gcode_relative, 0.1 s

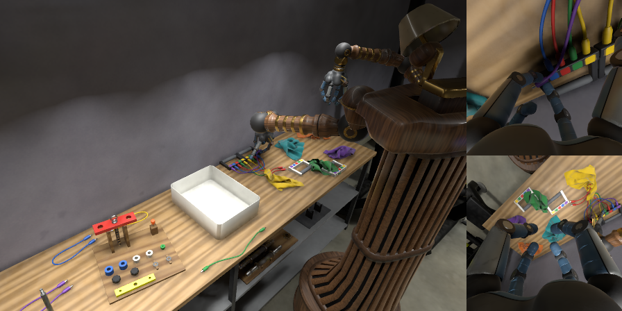R 546 47 486, 0 0 -100, 81 58 0, 44, tips 0 -32 178, 31 0 179, 0 31 178, -32 0 179. L 788 351 47, 17 16 -97, -72 69 -1, 163, tips 0 148 155, 16 -1 180, 0 -34 132, -11 -3 181. Base. Camera -899 1093 1170, 80 -26 -54, -28 -96 5

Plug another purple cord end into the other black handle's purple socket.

T1 G91 G1 X0.0 Y0.0 Z0.0 A0.0 B0.0 C0.0 S43.6
T2 G91 G1 X-0.1 Y0.0 Z-1.4 A0.5 B0.0 C0.1 S163.1
